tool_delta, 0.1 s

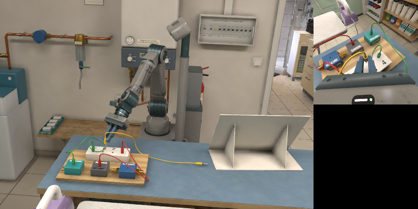R -205 721 1393, -43 65 -63, -83 0 56, 12. Base. Camera 1705, 1 36 93, 100 -4 0

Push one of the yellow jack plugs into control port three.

R498501502500500500488 B500500500
